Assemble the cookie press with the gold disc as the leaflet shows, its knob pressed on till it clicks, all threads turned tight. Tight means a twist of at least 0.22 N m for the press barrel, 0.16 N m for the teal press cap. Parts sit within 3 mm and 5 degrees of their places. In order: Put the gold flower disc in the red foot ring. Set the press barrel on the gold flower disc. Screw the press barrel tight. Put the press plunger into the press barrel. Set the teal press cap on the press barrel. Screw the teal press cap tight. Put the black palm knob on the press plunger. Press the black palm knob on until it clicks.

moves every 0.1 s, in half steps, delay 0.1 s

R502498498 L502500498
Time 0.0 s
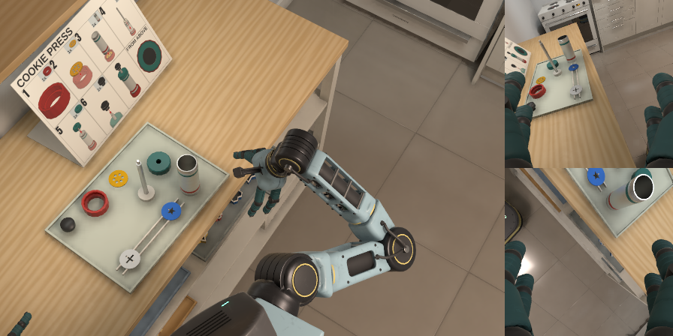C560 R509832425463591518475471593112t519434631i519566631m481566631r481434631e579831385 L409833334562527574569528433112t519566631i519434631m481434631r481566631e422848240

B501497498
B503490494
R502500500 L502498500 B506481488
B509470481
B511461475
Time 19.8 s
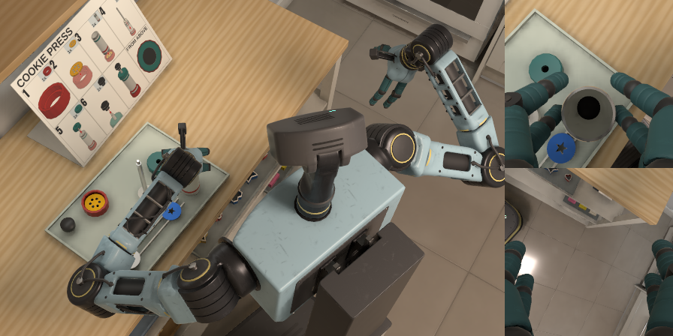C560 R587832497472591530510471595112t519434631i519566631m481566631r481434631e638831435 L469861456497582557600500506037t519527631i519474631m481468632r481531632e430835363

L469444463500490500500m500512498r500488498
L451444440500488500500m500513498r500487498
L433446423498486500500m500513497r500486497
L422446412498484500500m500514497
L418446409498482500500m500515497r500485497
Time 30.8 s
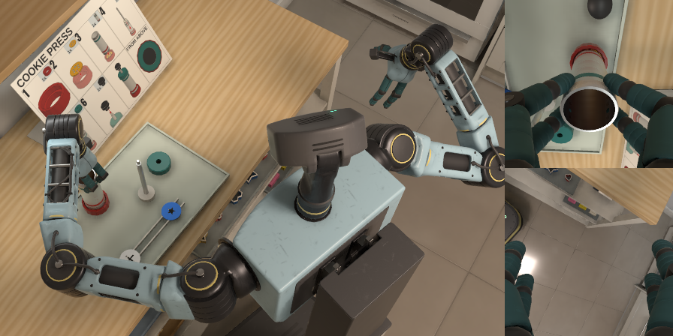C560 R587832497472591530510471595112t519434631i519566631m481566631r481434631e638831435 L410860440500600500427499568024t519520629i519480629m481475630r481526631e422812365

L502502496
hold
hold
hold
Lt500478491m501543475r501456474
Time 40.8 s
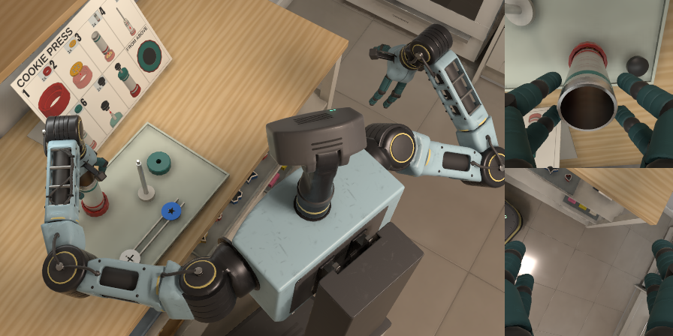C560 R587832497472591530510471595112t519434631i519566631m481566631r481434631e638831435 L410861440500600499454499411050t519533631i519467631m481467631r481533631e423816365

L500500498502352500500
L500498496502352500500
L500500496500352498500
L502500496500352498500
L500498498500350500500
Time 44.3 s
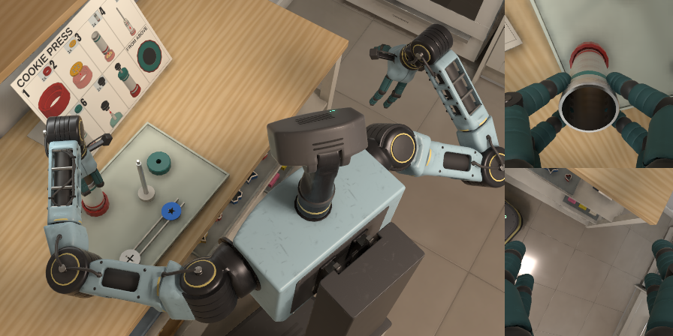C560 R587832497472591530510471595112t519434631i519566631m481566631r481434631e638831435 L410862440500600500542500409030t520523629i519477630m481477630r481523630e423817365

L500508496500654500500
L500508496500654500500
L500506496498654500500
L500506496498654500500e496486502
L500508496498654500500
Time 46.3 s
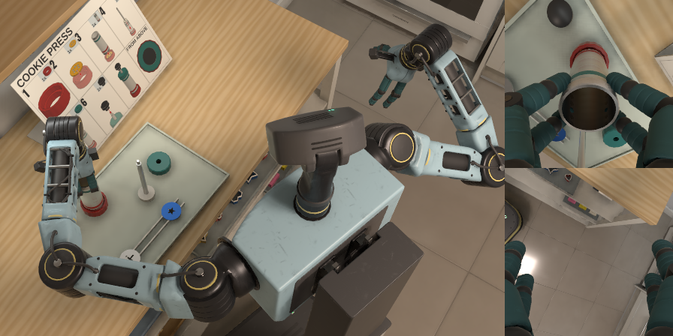C560 R587832497472591530510471595112t519434631i519566631m481566631r481434631e638831435 L410862440500600500469500595030t520523629i519477630m481477630r481523630e422812364

Li501542475m501541475r501459475
Li501542475m501541475r501459475
Li501542475m501541475r501459475
Lt499484494i501528488m501527488r501473488
L502498498500504500500t500497499i500505499m500505499r500495499
L502498498502500500500t500502500i500498500m500498500r500502500
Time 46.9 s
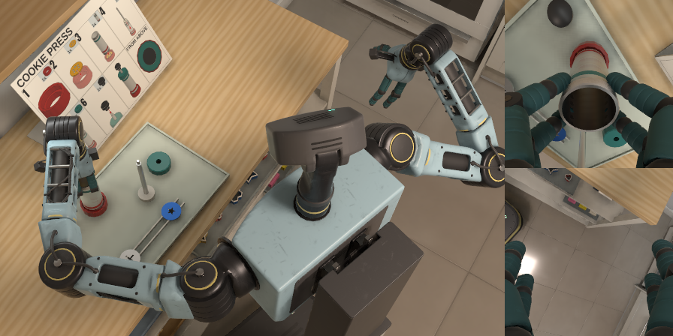C560 R587832497472591530510471595112t519434631i519566631m481566631r481434631e638831435 L410862440500600500469500595031t520524629i519476630m481477630r481524630e422812364

L502498498502490500500t500503500i500496500m500496500r500503500
L500498498500464500500t500506500i500494500m500493500r500506500
L500498498500424500500t499508501i500493500m500492500r500507500
L502498498500390500500t499508502
L502500498500366500500t499504502i500497501m500497501
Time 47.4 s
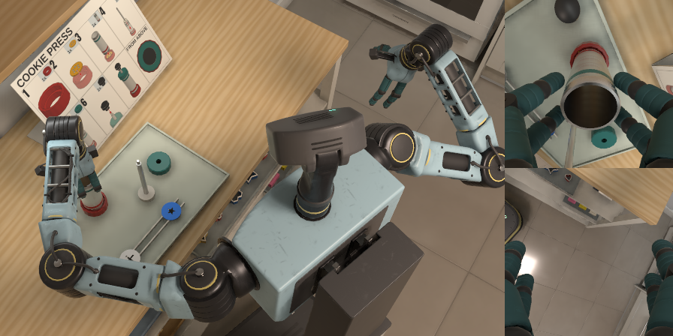C560 R587832497472591530510471595112t519434631i519566631m481566631r481434631e638831435 L410862440500600500441500581048t519532630i519468630m481468630r481532630e422812364

L502500498500356500500e500502504
L500500498500352500500t500499500
L500500498500352500500r500500501
L500500496500350500500
L500500496500352500500
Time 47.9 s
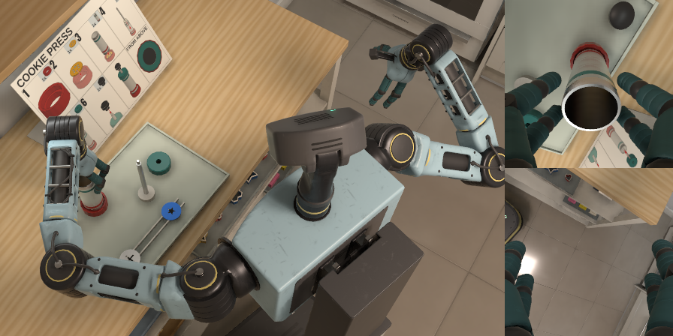C560 R587832497472591530510471595112t519434631i519566631m481566631r481434631e638831435 L410862440500600500400500496050t519533631i519467631m481467631r481533631e422813365

L500498496500350500500
L502498498502352500500
L502500498502352500500e502508502
L502500498502352500500
L500500498500350498500
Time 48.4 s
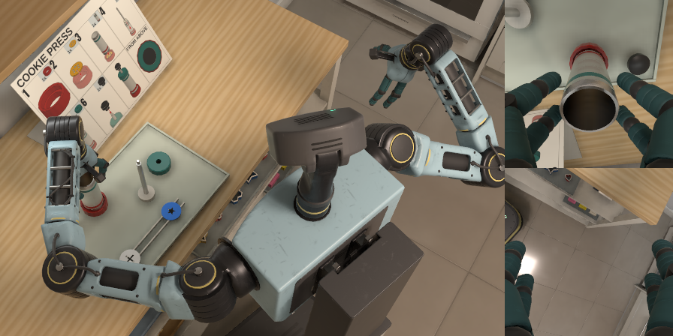C560 R587832497472591530510471595112t519434631i519566631m481566631r481434631e638831435 L410862440499600500450500413050t519533631i519467631m481467631r481533631e422815365

L500500498500350498500
L500498498500350498500
L500498498500352500500e502506502
L502500498500352500500
L502500498500352500500
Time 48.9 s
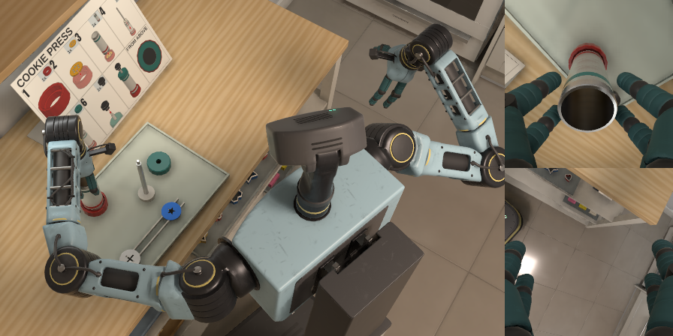C560 R587832497472591530510471595112t519434631i519566631m481566631r481434631e638831435 L410862440500600499547499412050t519533631i519467631m481467631r481533631e423817365

L502500498500352500500
L500498498500350500500
L500498498500350500500
L500500496500350500500e504512502
L500500496500352502500
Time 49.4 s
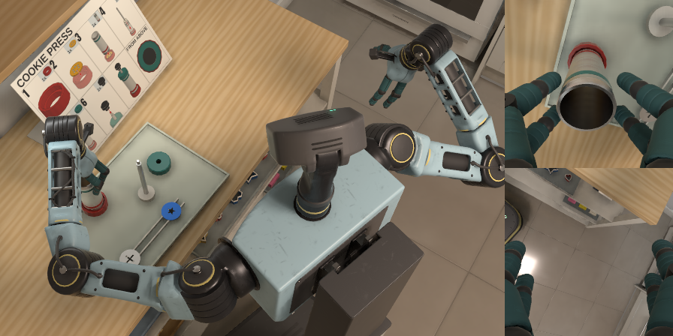C560 R587832497472591530510471595112t519434631i519566631m481566631r481434631e638831435 L410862440501600500600499492050t519533631i519467631m481467631r481533631e424820366

L502500496500352502500
L502498498500352502500
L502498498500352500500e504510504
L500500498500352500500
L500498498500366500500t500491500i500510500m500510500r500490500
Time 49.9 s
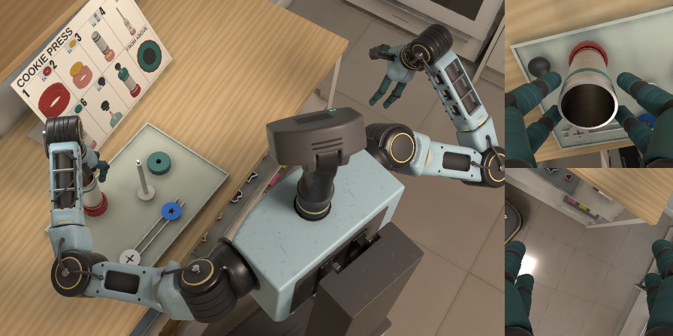C560 R587832497472591530510471595112t519434631i519566631m481566631r481434631e638831435 L410862440500600500560500580050t519533631i519467631m481467631r481533631e425823366

L502492500500402500500t500494499i500509498m500509498r500491498
L504490500500442500500t500498500i500502500m500502500r500497500
Lt499500500i500501500m500505500r500495500
L502498498t500494499i500509498m500509498r500491498
L502508498t500480495i500529490m500528490r500472490
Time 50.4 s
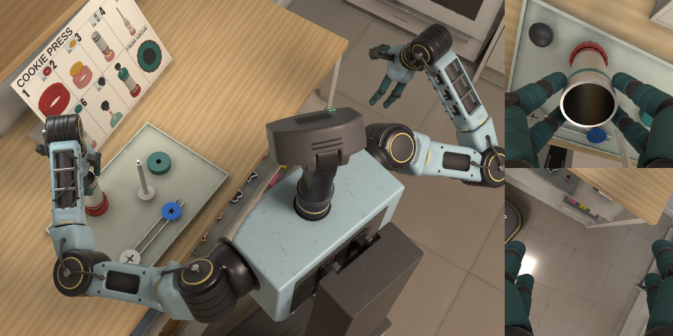C560 R587832497472591530510471595112t519434631i519566631m481566631r481434631e638831435 L410861440500600500520500598038t518527631i519473631m481475631r481525631e426824367

L500514498500516500500t500470488i500543477m500542477r500458477
L500514498500554500500r500459477
L500512498500594500500t500471486i500544473m500543473r500457473
L500512498500622500500t499472487i500544474m500543474
L500512498500634500500r500458474
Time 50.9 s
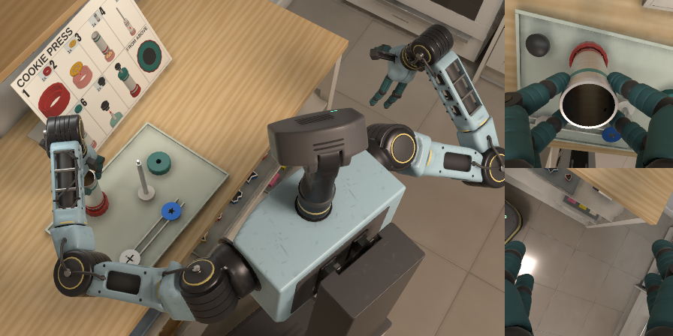C560 R587832497472591530510471595112t519434631i519566631m481566631r481434631e638831435 L410861440500600500554500584031t520523630i519476630m481477630r481522630e425823367

L500512498500640500500e493488493
L500512498500640500500e491482493
L500512498500642498500e494486495
L500510498500626498500e496490494
L500504500500588498500
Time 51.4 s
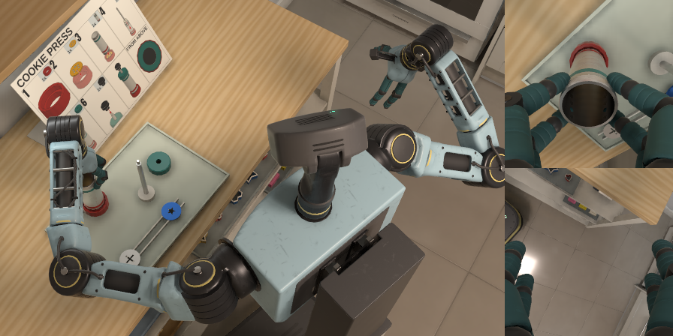C560 R587832497472591530510471595112t519434631i519566631m481566631r481434631e638831435 L410861440500600500600500507031t519523630i519476630m481477630r481522630e424820366

L502500500
hold
hold
Lt499475489i500541477m500539478r500461478
Lt499473487i500544473m500543474r500458474
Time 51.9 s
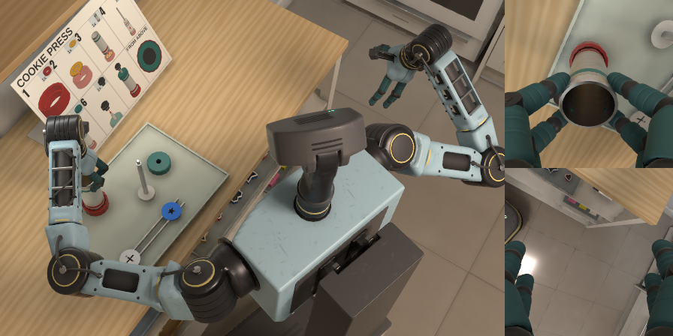C560 R587832497472591530510471595112t519434631i519566631m481566631r481434631e638831435 L410861440500600500599500487031t519523630i519476630m481477630r481522630e424819366

Lt499474488i500543475m501541476r501459476
hold
L500502498t499472487i501544473m501543474r501458474
L500508498
L500514498i501544473m501543474r501458474
L500520498
L500524498
L500528498
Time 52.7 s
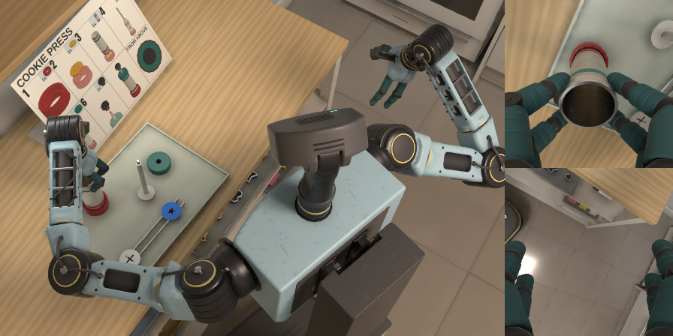C560 R587832497472591530510471595112t519434631i519566631m481566631r481434631e638831435 L410861440500600500599500487031t519523629i519476630m481477630r481522630e424820366

L500530498
hold
L500532498498504498500
L500532498498514498500
L500532498498524498500
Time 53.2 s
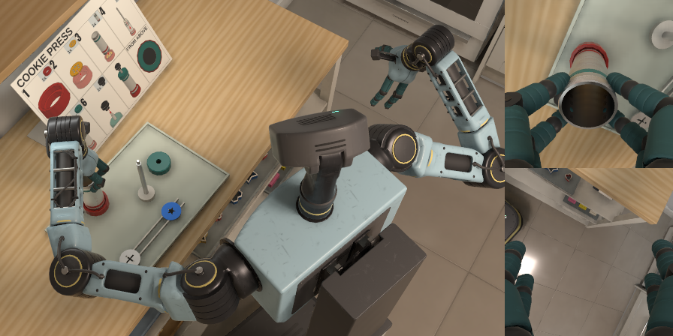C560 R588832497472591530510471595112t519434631i519566631m481566631r481434631e638831435 L410862440499600501599501485031t519523629i519476630m481477630r481522630e424820366

L500534498498532498500
L500534498498536496500
L498534498498536496500
L498534498498536496500
L500534498498536498500
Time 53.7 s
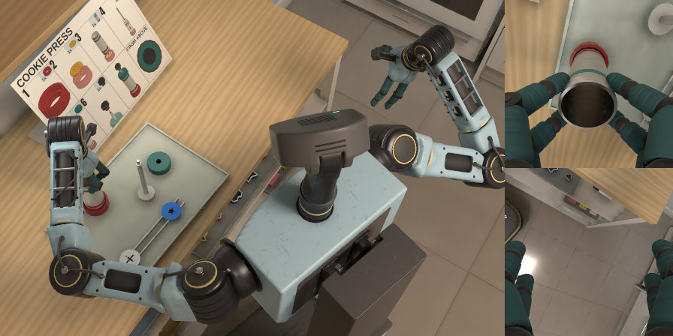C560 R588832497472591530510471595112t519434631i519566631m481566631r481434631e638831435 L410862440499600501593501464031t519523629i519475630m481477630r481521630e424819366

L500534498498538498500
L500534498498538498500
L500534498498538496500
L500534498498536496500
L500534498498536496500
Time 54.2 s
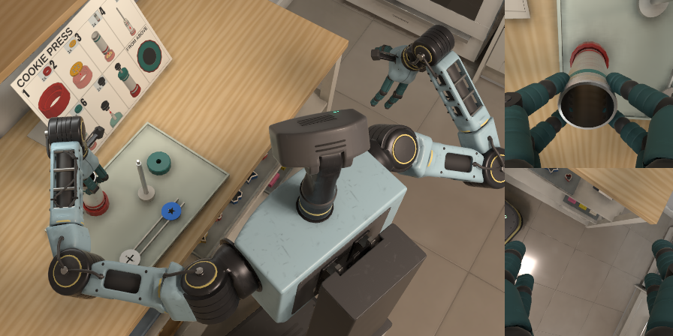C560 R588832497472591530510471595112t519434631i519566631m481566631r481434631e638831435 L410862440499600501582502443031t519522629i519475630m481477630r481521630e424819366

L500534498498536498500
L500534498498538498500
L500534498496538498500
L500534498496538496500
L500534498496536496500
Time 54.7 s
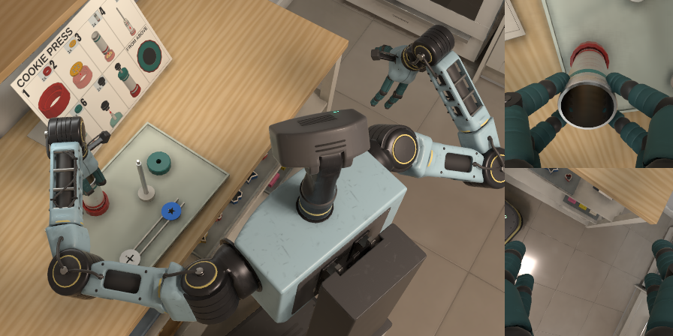C560 R588832497472591530510471595112t519434631i519566631m481566631r481434631e638831435 L410862440499600501566502425031t519522629i519475630m481477630r481521630e423819366

L500534498498536496500
L500534498498536498500
L500536498498538498500
L500536498496538498500
L500534498496538498500
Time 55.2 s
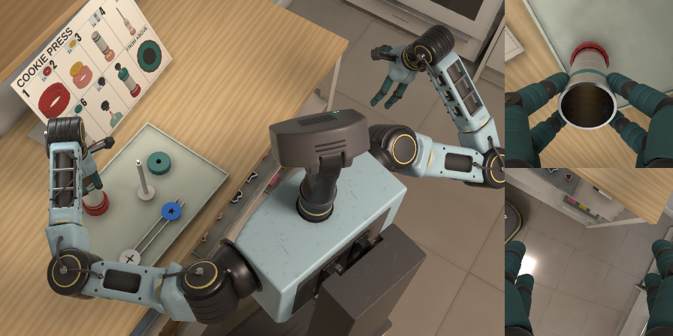C560 R588832497472591530510471595112t519434631i519566631m481566631r481434631e638831435 L410862440499600501546502411031t519522629i519475630m481477630r481521630e423818365

L500534498496536496500
L500534498498536498500
L500536498498536498500
L500536498498538498500
L500534498496538498500
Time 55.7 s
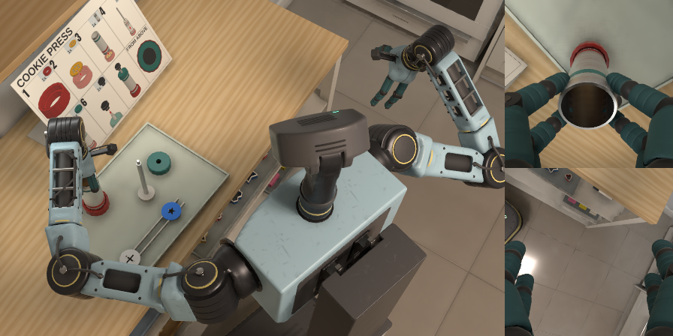C560 R588832497472591530510471595112t519434631i519566631m481566631r481434631e638831435 L410862440499600502523502403031t519522629i519476630m481477630r481522630e423818365

L500534498496538498500
L500536498496536498500
L500536498496532498500
L500536496496524498500
hold
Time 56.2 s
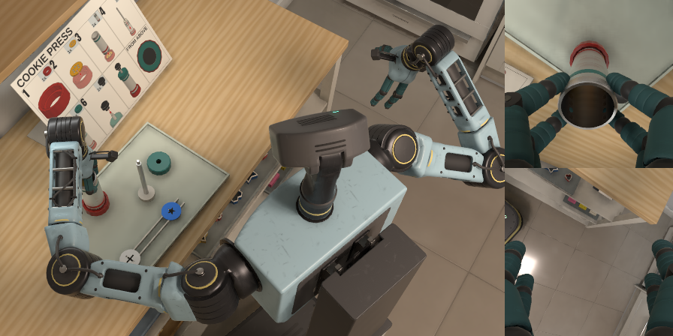C560 R588832497472591530510471595112t519434631i519566631m481566631r481434631e638831435 L410862440499600501502501400031t519522629i519476630m481477630r481522630e423817366

hold
hold
hold
L500534496496506496500
L500536496496516496500
L500536498496526494500
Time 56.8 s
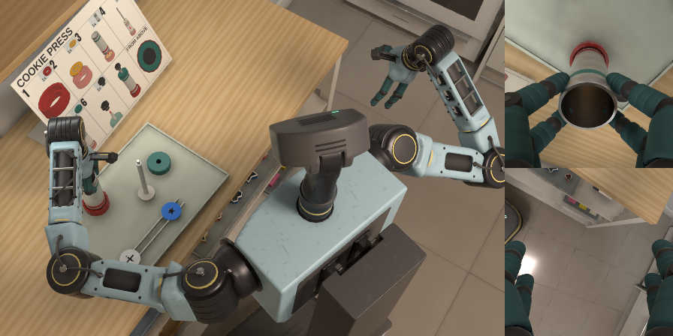C560 R588832497472591530510471595112t519434631i519566631m481566631r481434631e638831435 L410862440499600501498501400031t519522629i519476630m481477630r481522630e423817366

L500536496496534496500
L500536496496538496500
L498536496496540498500
L494504501500496500500
hold
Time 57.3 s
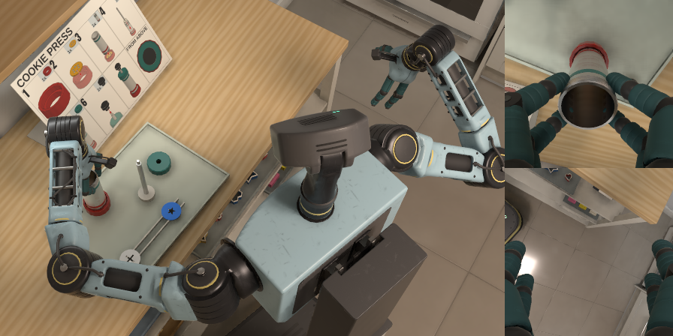C560 R588832497472591530510471595112t519434631i519566631m481566631r481434631e638831435 L411862440500600501479501402031t520522629i519475630m481477630r481522630e423817366

hold
hold
L498506498
hold
L500500498500500500500
